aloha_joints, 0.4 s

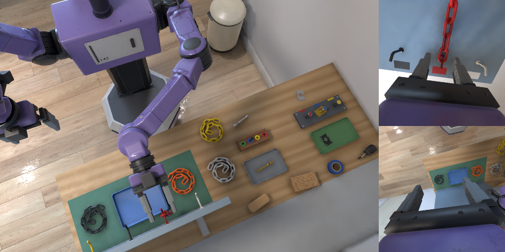R joints 167 19 29 64 32 -143 73, 454 -251 1292, 0 0 -100, 0 100 0, 94. L joints 114 3 80 60 -119 -72 97, 750 -17 1204, 98 6 -21, -6 100 0, 52. Torso joints 677. Camera 770 39 1994, -27 11 -96, 34 94 1
[1.988, 0.049, 1.399, 1.040, -2.074, -1.253, 1.695, 0.55, 2.910, 0.329, 0.498, 1.124, 0.560, -2.501, 1.276, 1.00, 0.677]

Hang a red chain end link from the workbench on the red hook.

[2.059, 0.171, 1.449, 1.370, -1.989, -1.500, 1.867, 0.55, 2.910, 0.332, 0.499, 1.130, 0.552, -2.493, 1.272, 1.00, 0.678]
